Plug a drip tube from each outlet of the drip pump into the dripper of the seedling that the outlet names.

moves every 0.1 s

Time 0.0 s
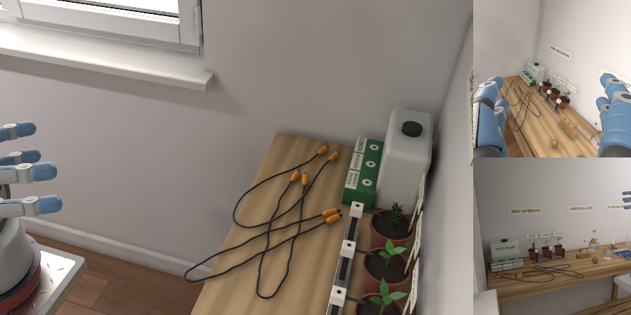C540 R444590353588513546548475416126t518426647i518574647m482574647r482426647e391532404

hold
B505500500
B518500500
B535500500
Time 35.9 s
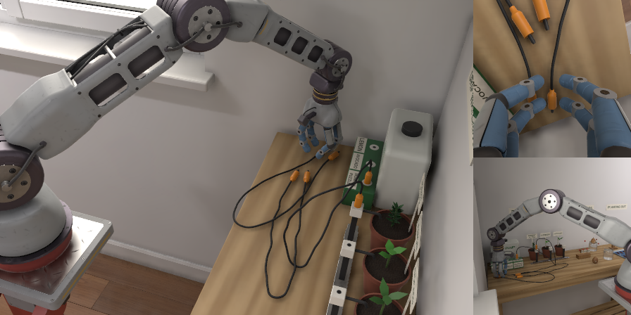C540 R553696495499600499428500569020t518482647i518518647m482518647r482483647e482589455

R500514500
R500509500500500500500
hold
R500501500
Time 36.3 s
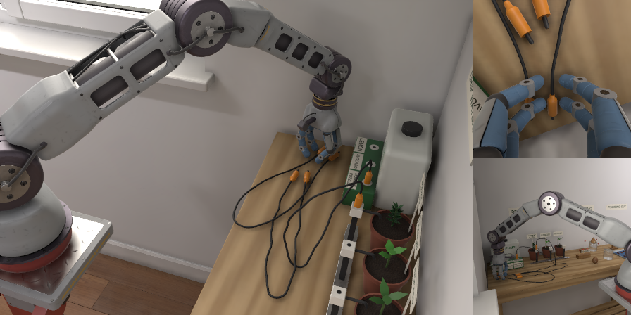C540 R553700495498600498428500569020t518482647i518518647m482518647r482483646e483591455

R500501500r500499500
hold
hold
Rr500498501
R500502500t500503500i500496500m500496500r500502501
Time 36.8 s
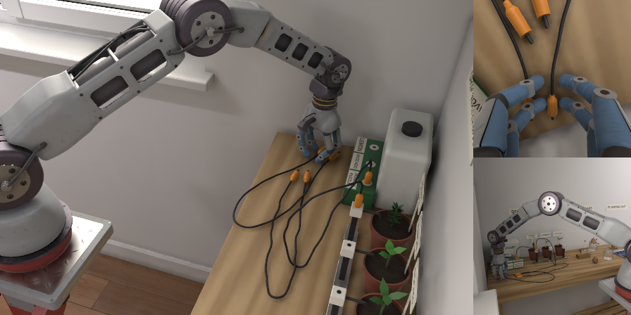C540 R553701495499600498428500569020t518482647i518518647m482518647r482484646e483591455

R500504500t500505500i500494500m500494500r500504501
R500506500t500505500r500504500
R500507499t500505500i500494500m500495500r500505500
R500508499t500505500i500494500m500499500r500501500
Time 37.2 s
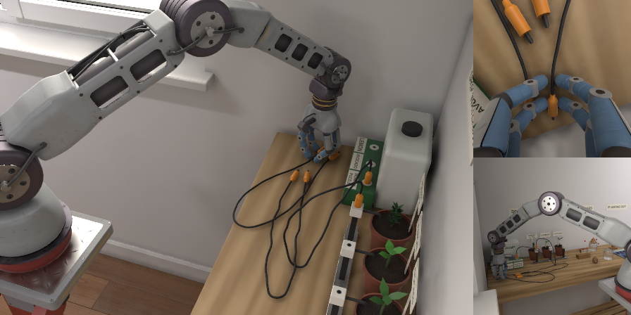C540 R554701495499600499428500569008t518488647i518512647m482515647r482486647e483591455

Rt500505500i500494500
Rt500505500i500494500
Rt500505500i500494500
Rt500506500
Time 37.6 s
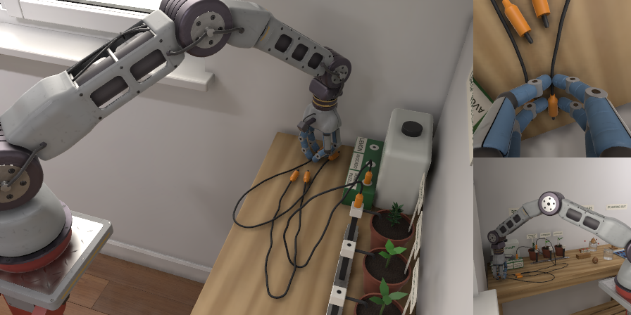C540 R554701495499600499428500569000t518492647i518508647m482515647r482486647e483592455

Rt500506499i500493499
Rt500510495i500486493m500487495r500513495
Rt500527483i500462474m500463478r500537478
Rt500539469i500448451m500449457r500551457
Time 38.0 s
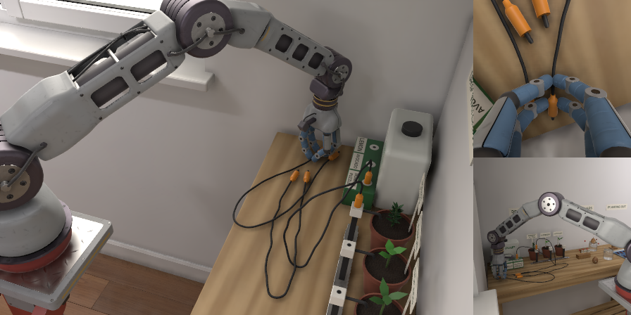C540 R554701495498600499428500569000t518495646i518507647m482513646r482488646e483592455

Rt500541465i500446444m500446450r500553450
Ri500448446
Rm500447451
hold
hold
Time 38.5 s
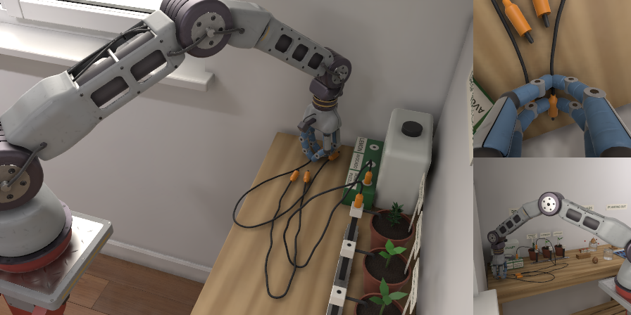C540 R554701495499600499428500569000t519496646i518506646m482512645r482490645e483592455

R498495498
R497483494
R495468483497498500500
R492462472493495500500
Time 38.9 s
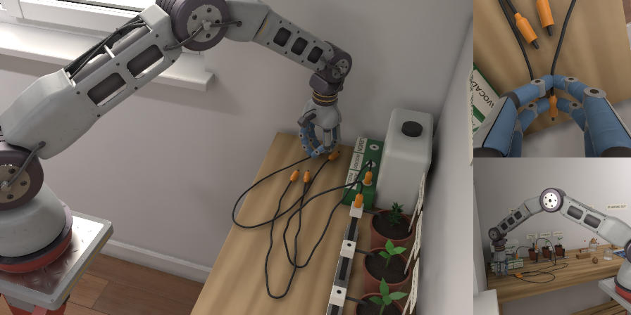C540 R552695492499600497427501568000t519496646i518505646m482512645r482489645e481586453

R490463462487491500500
R490468456482488501500
R490472455478486501500
R491476455476484501500
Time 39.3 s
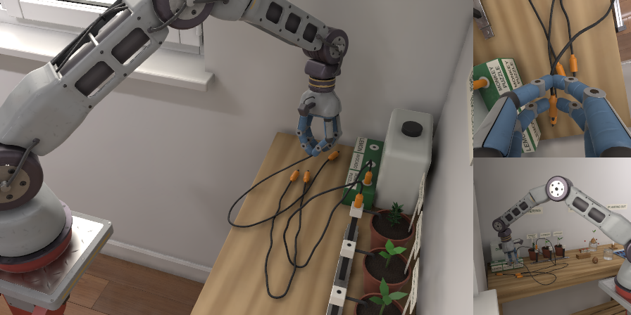C540 R549680474501597474417515554000t519496646i518506646m482512645r482489645e475575449

R491480456475483501500
R492483456474483501500
R492485457473483501500
R493486458473483501500
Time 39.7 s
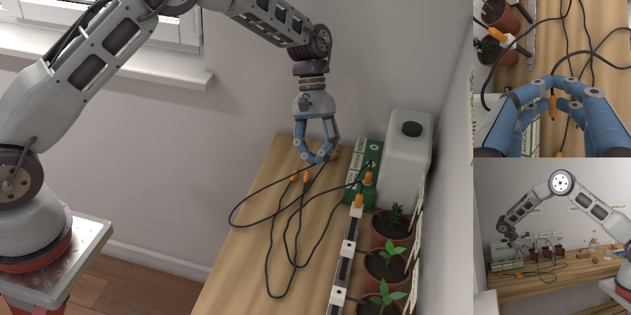C540 R546672454510582443407528524000t519496646i518506646m482512645r482489645e471570449

R493487458473482501500
R493489457473482501500
R493490457473482501500
R493491456474482501500
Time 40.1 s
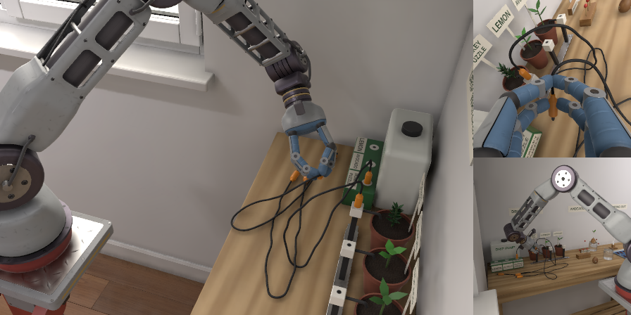C540 R544667438525559423405530492000t519496646i518506646m482512645r482489645e468566449

R494491454474483501500
R494491452474483500500
R495493450475483500500
R495493448476484501500
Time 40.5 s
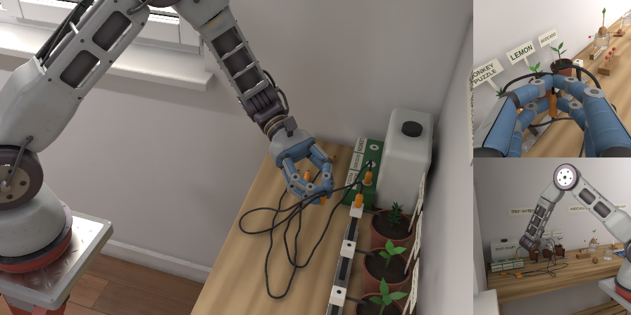C540 R542661415548525416413519455000t519496646i518506646m482512645r482489645e469565444

R496494445477485501500
R497494442480486500500
R499496440485490500500
R501499440491494500500
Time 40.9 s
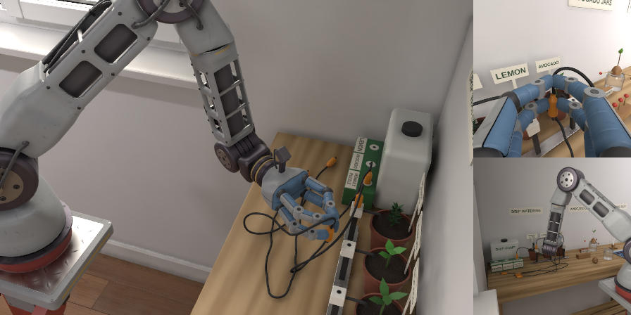C540 R541659394563504422422504437000t519496646i518506646m482512645r482489645e476566431

R503503448
R504507458
R505510474499500500500
R504509486
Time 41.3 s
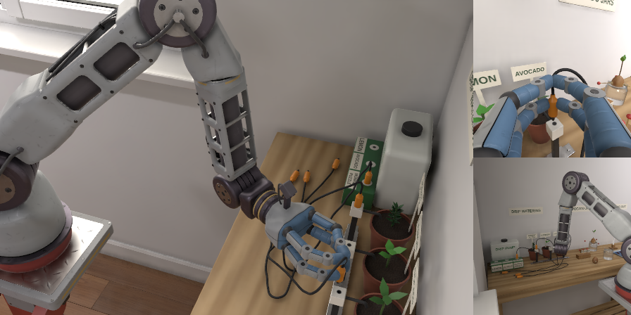C540 R543661373566500425425500434000t519496646i518506646m482512645r482489645e481569417

R502506495
hold
hold
hold
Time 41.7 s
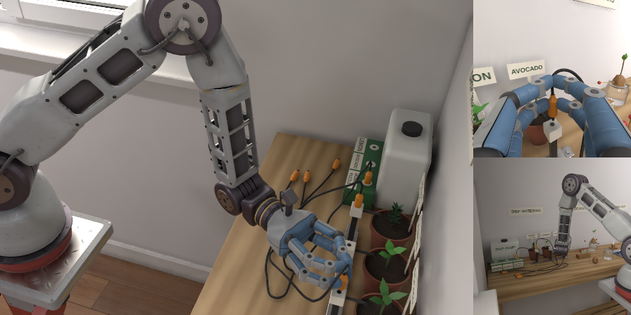C540 R544662372566500425425500434000t519496646i518506646m482512645r482489645e482570416

Rt500539466
hold
hold
hold
R501502501500500501500
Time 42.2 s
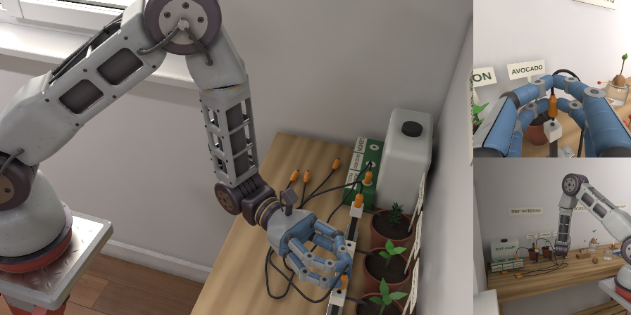C540 R544662372566500425425500434000t519497646i518506646m482512645r482489645e482570416

R501505502
R501506502
R500507500
R500507500
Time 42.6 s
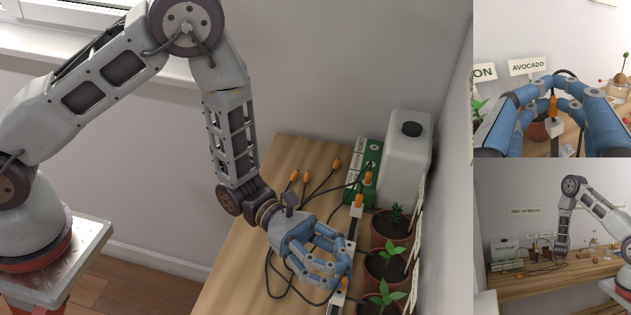C540 R544665372566500425425500434000t519497645i518506646m482512645r482489645e483572417

R500507500
Rm500449452r500550452
R501504498
hold
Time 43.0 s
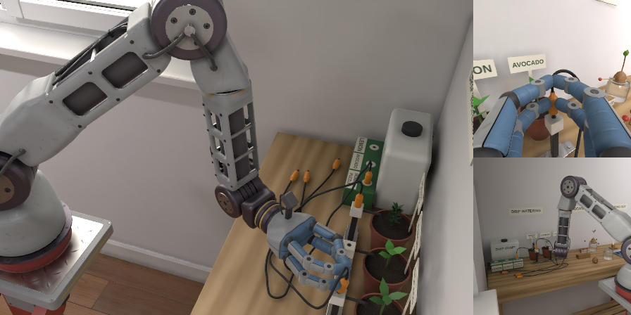C540 R544666373566500425425500434000t519497645i518506646m482510645r482491645e484573417

hold
R501507499
R500510499
R500512499
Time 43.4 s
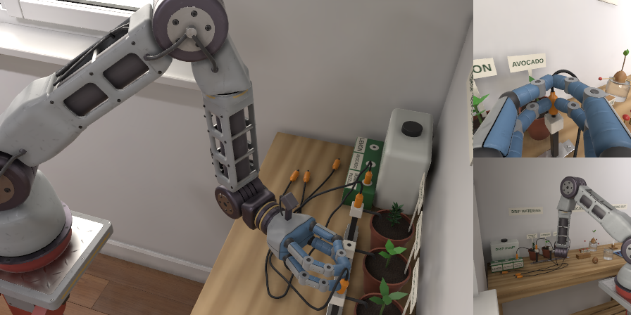C540 R544666373566500425425500434000t519497645i518506646m482510645r482491645e485574418

R501514499500500501500
R501515499
R501515499
hold
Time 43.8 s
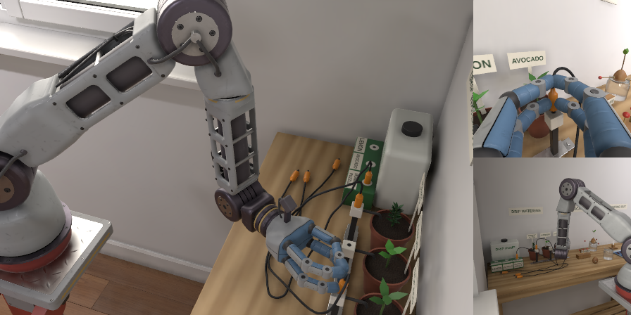C540 R544668373566499425425499434000t519497645i518506646m482511645r482492645e486576418

hold
hold
hold
hold
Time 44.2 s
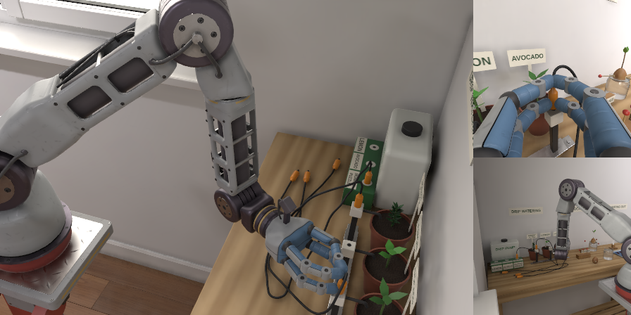C540 R543669373566500425425499434000t519497645i518506646m482511645r482492645e486576418

Rt499536469i500449449m500450455r500548455
Rt499532475i500454459m500454464r500544464
Rt500526480i500460468m500460472r500538472
Rt500521485i500467477m500467480r500531480
R502502498t500514490i500475484m500475487r500524487
R502500498t500508495i500485492m500483493r500515494
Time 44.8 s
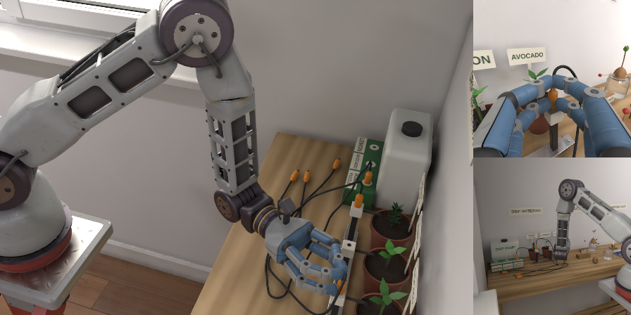C540 R543670373566500425425499434000t519495645i518505645m482511645r482492645e486576418

R502499498t500502498i500496498m500493498r500505498
Rt500499499i500501500m500497499r500502500
R503499498
hold
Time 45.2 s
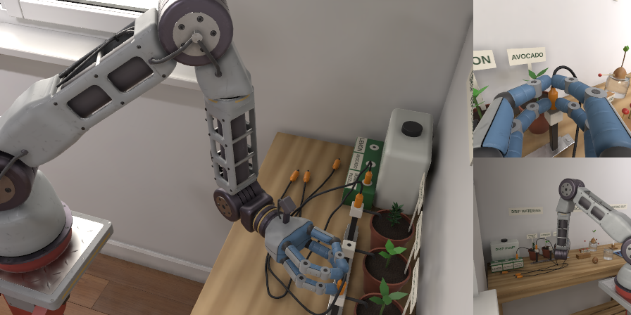C540 R543669374566501425425499434000t519492645i518506646m482511645r482491645e486576418

Rt500504498i500495498m500493498r500505498
hold
Rr500505498
Rt500501500i500499500m500496499r500502500
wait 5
Rt500502499i500498499
hold
hold
hold
Rt500502500
hold
Ri500497499
Rt500502499
R502499498t500499500i500501500m500498500r500499500
Rt500492501i500508501m500502501r500495501
Rt500488500i500513501m500505501r500493501
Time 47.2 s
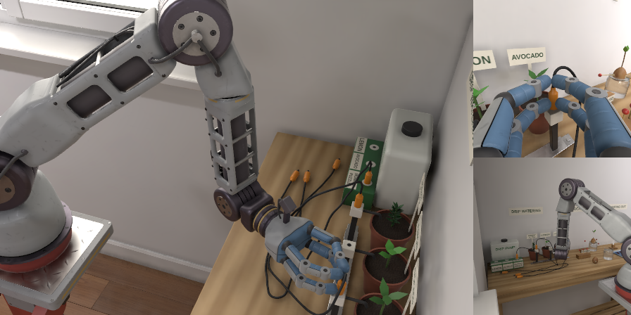C540 R543669374566501425425499434002t519491646i518508646m482512645r482490645e486576418

R502499498t500490500r500493501
R502494498t500495500m500504501r500495501
R501489498t500499501i500502501r500498501
R500487498501500499500t500501501i500499500
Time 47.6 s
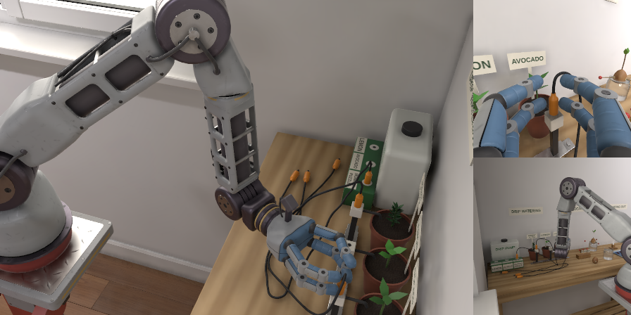C540 R544667373566500425425499434022t519481646i518519647m482517647r482483646e485574418

R500488498i500499500m500499500
R500492499
Rt500501500i500499500
hold
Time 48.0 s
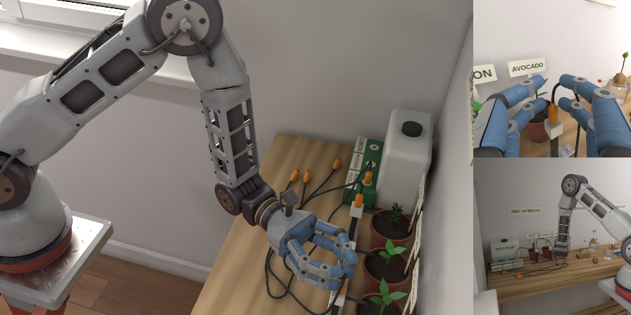C540 R544664372566501425425500434020t519482647i518518647m482516647r482483647e482571417

Rt500501500
Rt500502500i500497500m500498500r500503500
R500499500t500505500i500494500m500495500r500506500
R499499500
Rt500505500i500494500m500495500r500506500
Rt500505500i500494500m500495500r500506500
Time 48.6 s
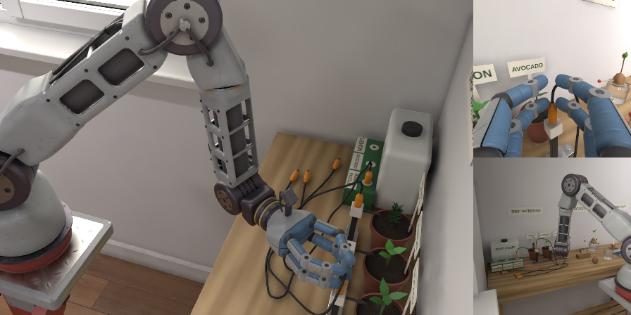C540 R544663372566501425425500434008t519488647i518512647m482511647r482489647e482571417

Rt500505500i500494499m500495500r500506499
Rt500505500i500494499m500499500r500501499
Rt500503500i500498499m500498499r500503499
R500500500t500510495i500483492m500481491r500520491
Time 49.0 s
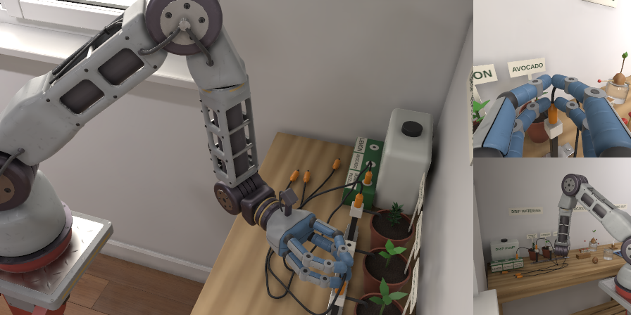C540 R544663372566501425425500434000t519493647i518507647m482510647r482490647e482571417

Rt500524484i500464475m500462475r500539474
Rt500536470i500451453m500449452r500552451
Rt500538467i500450446m500447445r500554444
R500500500i500450447m500447446
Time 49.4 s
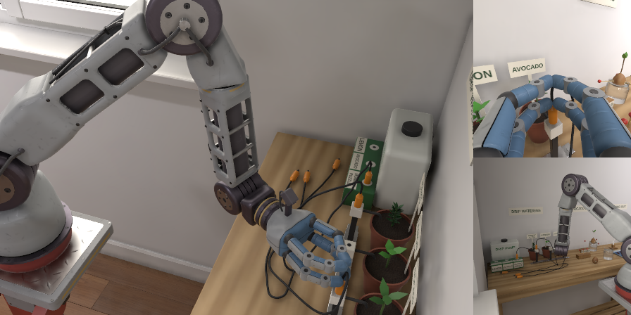C540 R544663372566500425425500434000t519496645i518505646m482508646r482493647e482571417

Rt499536469r500553445
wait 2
R500503500t500536470
R500506501
R499508501
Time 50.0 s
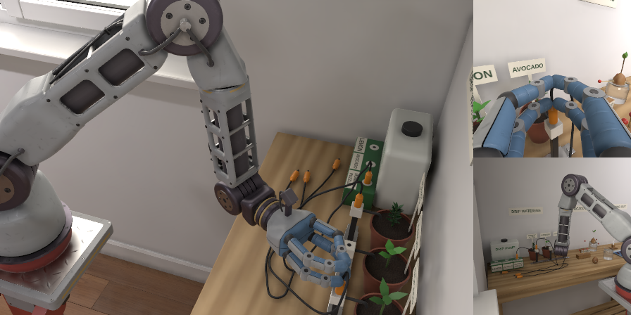C540 R544663373566500425425501434000t518497644i518505646m482508646r482493646e483571417

R499510500
R499510500
R499511500
hold
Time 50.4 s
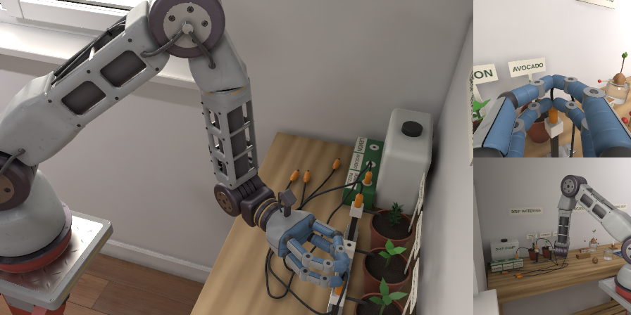C540 R543664373566499425425501434000t518497644i518505646m482508646r482493646e483572417

R500511500
hold
hold
R500507499
R500503499
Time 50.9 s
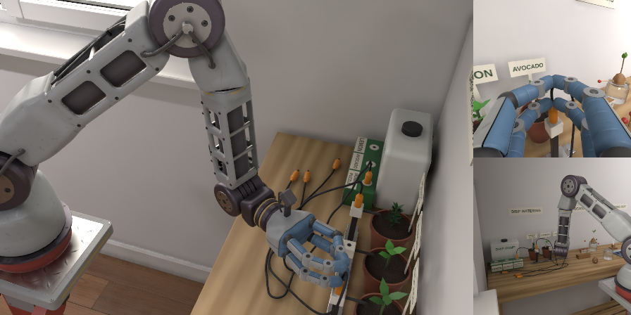C540 R543664373566499425425500434000t518497644i518505646m482508646r482493646e483572417

R500500499
R501498499
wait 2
R500499500
hold
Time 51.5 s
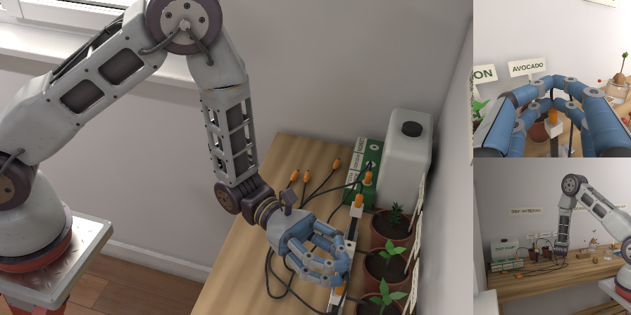C540 R544663373566501425425500434000t518497644i518505646m482508646r482493646e482571417

Rt500535470i500450448m500448448r500553446
Rt500526481i500459465m500457465r500544464
R500500500t500505495i500486490m500483489r500517489
Rt500488502i500510500m500507500r500492499
Rt500487502i500514501m500511500r500489500
R500500500m500512501r500488501
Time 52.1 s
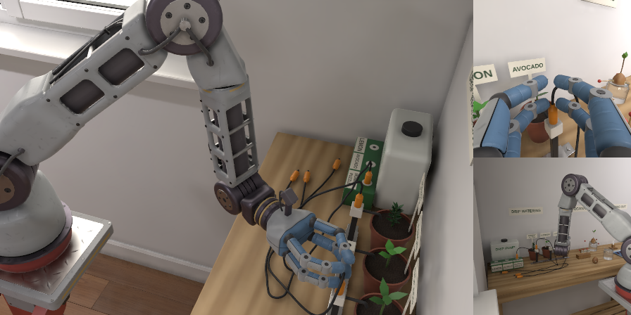C540 R544663373566500425425500434013t518485646i518513645m482515646r482486646e482571417

Ri500508502m500508501r500492501
Rm500502501r500498501
Rm500499500
Rr500501500
hold
R499500502
R495499508t500501500i500499500m500499500r500501500
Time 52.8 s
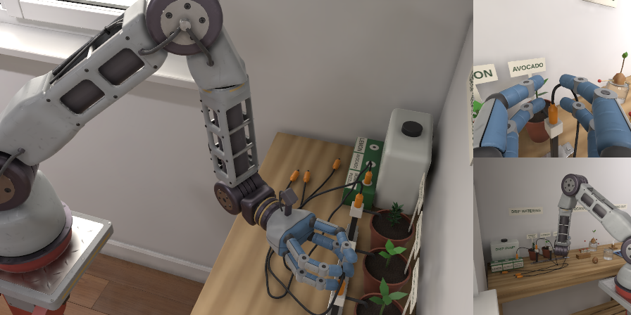C540 R543663373566500425425500434020t518482646i518518647m482519647r482482647e482571417

R491499519
R490499535
R491500548502501500500
R495501556509503500500
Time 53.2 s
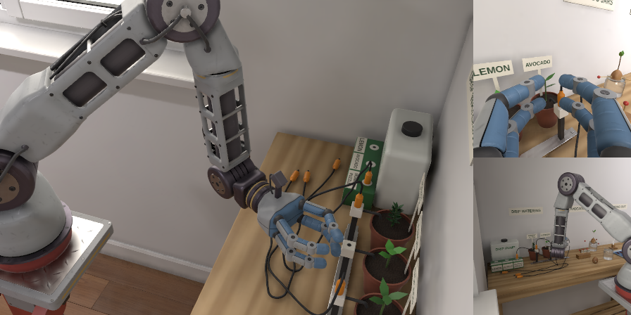C540 R539663386565501424424501435019t518483646i518517647m482518647r482483647e480570428

R500501557517506500500
R504501555523507501500
R506501551526508501500
R507501548528509501500
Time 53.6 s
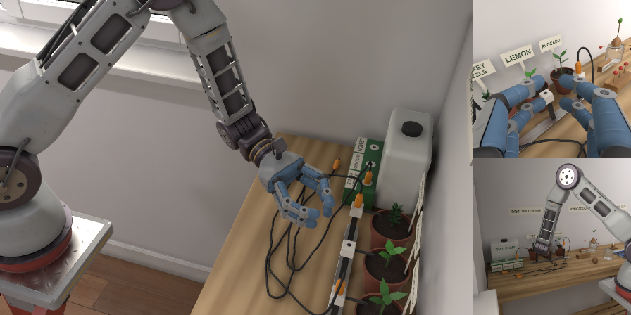C540 R540664409558525422418518445019t518483646i518517647m482518647r482483647e469563441

R508502545529509501500
R508502542530509501500
R509502540530509501500
R509502539530509501500
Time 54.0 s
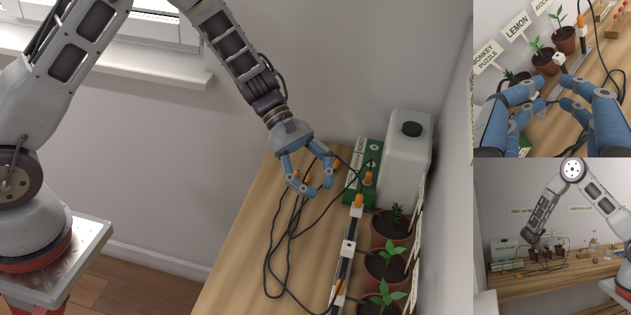C540 R542666428547557433412535469019t518483646i518517647m482518646r482483647e461557441

R510503538530509501500
R510502538530509501500
R510503538530509501500
R510505538530509501500
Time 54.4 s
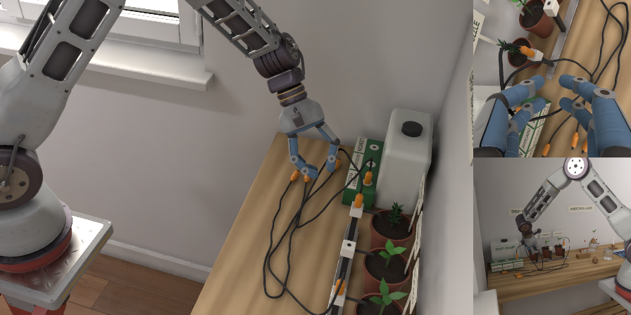C540 R546668445538582457409541498019t518483646i518517647m482518646r482483647e459554439

R511506538530509501500
R512506539530509500500
R513507542529508500500
R514510544527508501500
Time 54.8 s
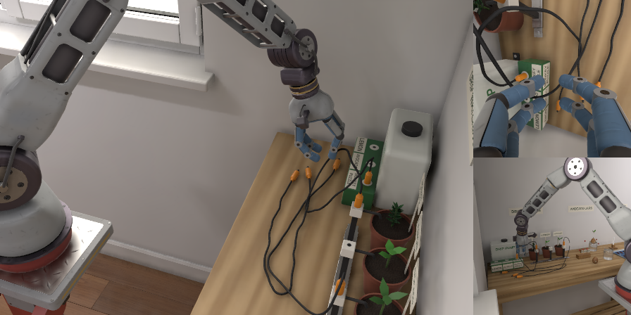C540 R550671460534593486410536524019t518483646i518517647m482518646r482483647e462555437

R514513544524507501500
R513515541519505500500
R510515535513503500500
R507514523
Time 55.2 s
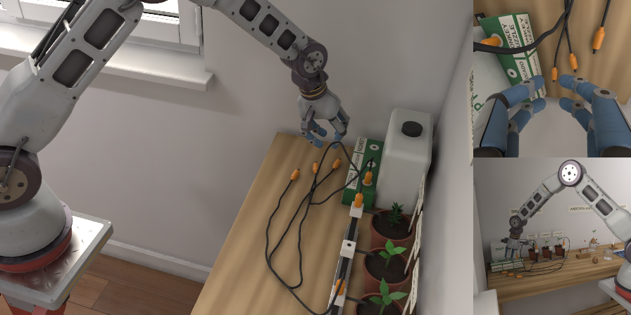C540 R556676479533594512413525541019t518482646i518517647m482518646r482483647e467561440

R503511512
R501507505
R500502501
hold
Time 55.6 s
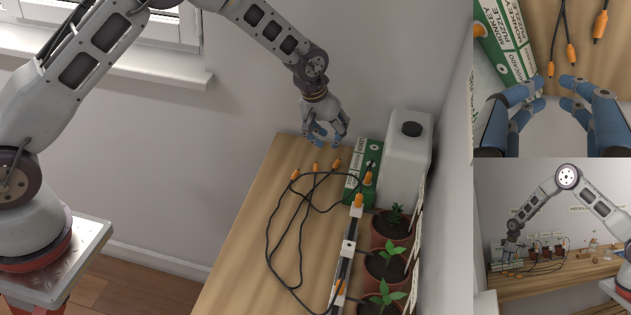C540 R557680484533593515413524543019t518483646i518517647m482518646r482483647e469564442

hold
hold
hold
hold
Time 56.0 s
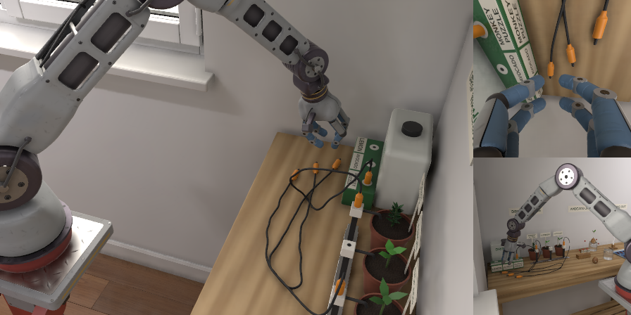C540 R557680484533593515413524543019t518483646i518517647m482518646r482483647e469564442

hold
R501506499498503502500
R503513499495507503500
R505520499491513506500
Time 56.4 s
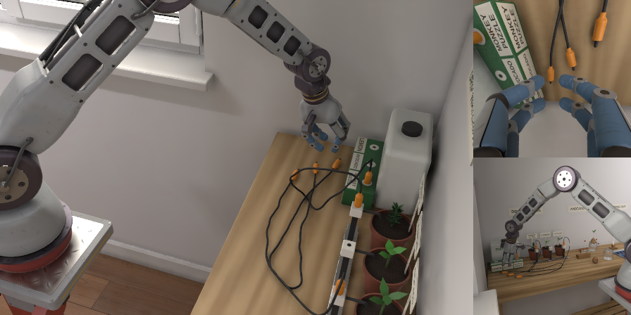C540 R557683483531594510414523546019t518483646i518517647m482518646r482483647e471566443

R505523498488518508500
R506527497487520509500
R505527498488519508500
R503525498491513506500
